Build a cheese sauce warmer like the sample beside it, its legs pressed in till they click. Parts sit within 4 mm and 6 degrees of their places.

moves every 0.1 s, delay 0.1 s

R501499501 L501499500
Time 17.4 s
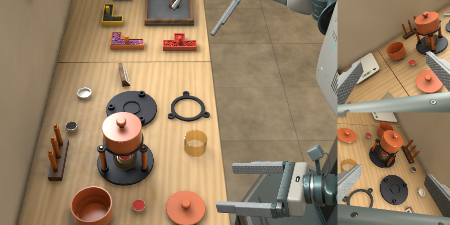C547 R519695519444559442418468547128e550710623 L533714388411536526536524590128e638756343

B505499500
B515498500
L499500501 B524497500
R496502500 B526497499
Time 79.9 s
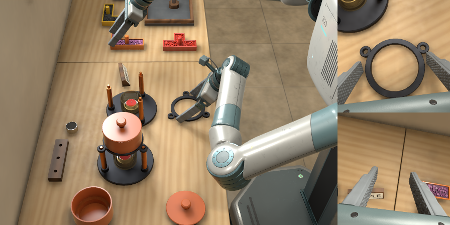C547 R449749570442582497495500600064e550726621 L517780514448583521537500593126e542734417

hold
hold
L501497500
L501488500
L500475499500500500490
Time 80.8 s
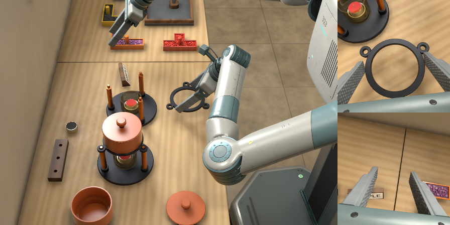C547 R449750570442582497495500600064e550726621 L515764514449582524543500590119e537724415

L469440499500517500500
L458448498500517500500
L447461497501518501500
L440473497501518501500
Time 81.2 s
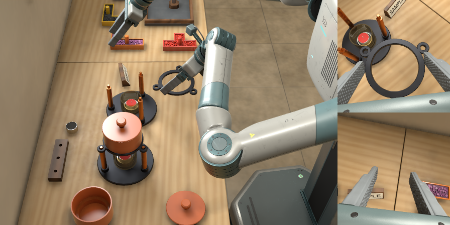C547 R449749570442582497495500600064e550726621 L502746515456583534561500579119e534709409

L435485496501518501500
L435493496501517501500
L438499496501514501500
L446505496501511501500
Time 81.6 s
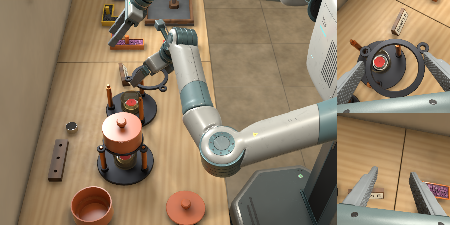C547 R449750570442582497495500600064e550726621 L479743514464583543576499565119e533705407

L461510496500507501500
L477513497
L491511498
L498506499500500501500
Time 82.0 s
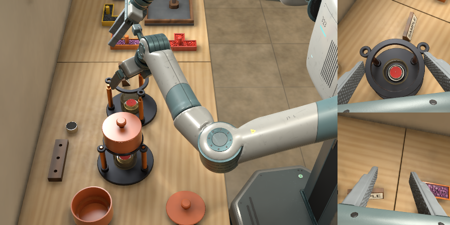C547 R449750570442582497495500600064e550726621 L468747513467583545580499560119e533706410

hold
hold
hold
L502504499
L502508499
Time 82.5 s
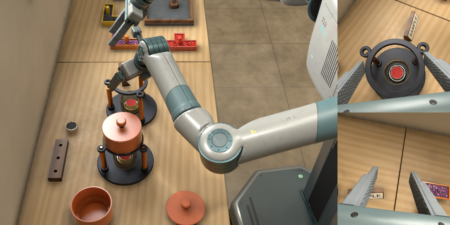C547 R449750570442582497495500600064e550726621 L468748513466582545580500560119e533706410

L502510499
L501508498
L501508498
L501508499
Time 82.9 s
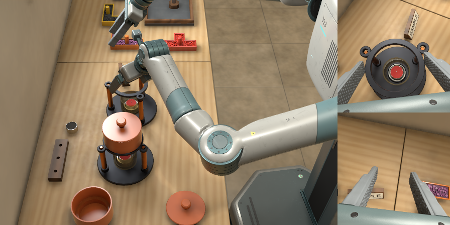C547 R449749570442582497495500600064e550726621 L468751513466582545580500560119e534709409

hold
L502501499
hold
hold
L501498499
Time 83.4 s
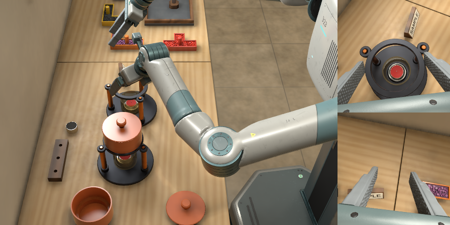C547 R449750570442582497495500600064e550726621 L468753513466582545580500560119e534709409

hold
hold
hold
L501499499500500500510
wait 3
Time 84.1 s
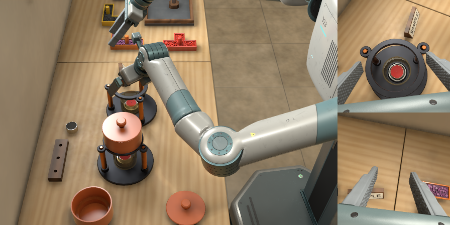C547 R449749570442582497495500600064e550726621 L468753513466582545580500560128e534709410

L502495499
L503486498
L503473496
L502459492501498500500
L501449485501496500500
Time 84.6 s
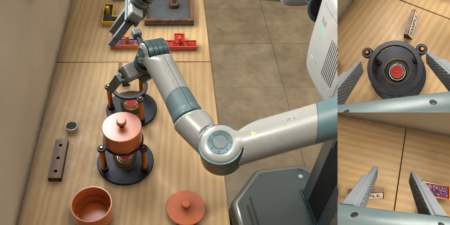C547 R449750570442582497495500600064e550726621 L468745512466582545580500560128e533705408

L500444476500493500500
L499446465500490501500
L496454453500488501500
L494464444500487500500
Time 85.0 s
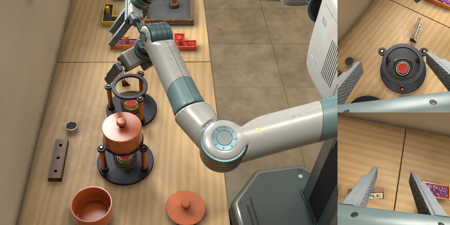C547 R449750570442582497495500600064e550726621 L468729504462582543574500567128e533697404

L492476437500486500500
L491486433501486500500
L491495431500486500500
L490500431500486500500
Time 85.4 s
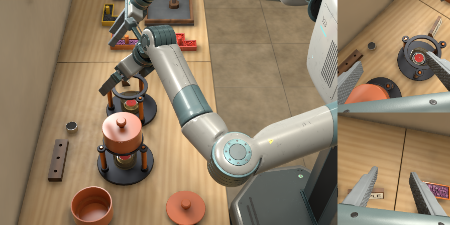C547 R449749570442582497495500600064e550726621 L464722480454582535561500579128e539692387

L490503432500486501500
L490504431500485501500
L490505431500485501500
L491506431500485500500
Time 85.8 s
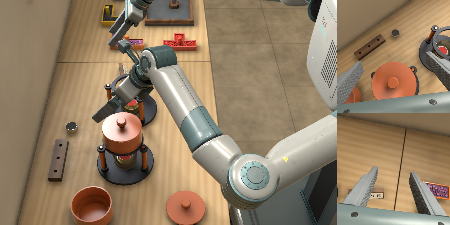C547 R449749570442582497495500600064e550726621 L460723457448581527546500589128e546694374

L491507431500486500500
L491509431500486500500
L490513432500486500500
L490520435500486501500
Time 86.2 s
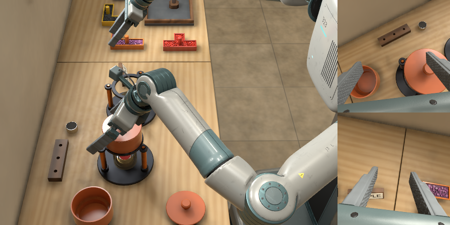C547 R449749570442582497495500600064e550726621 L456726433445581518531499595128e553695364

L490528439500485501500
L491537445500486501500
L492546454499486500500e513520491
L493552464499488501500e509522496
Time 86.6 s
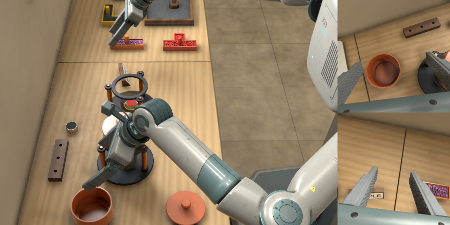C547 R449749569442582497495500600064e550726621 L452738414442581509515499599128e559701359

L495552476499491501500
L497547486500494501500
L499536493
L500524497
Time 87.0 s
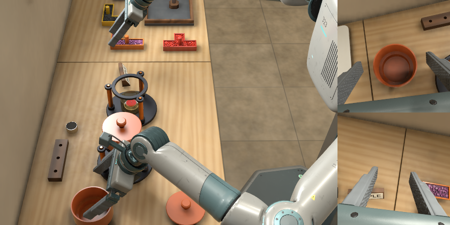C547 R449749569442582497495500600064e550726621 L450755407441581504506500600128e562709358

L501512499
L500504500
hold
hold
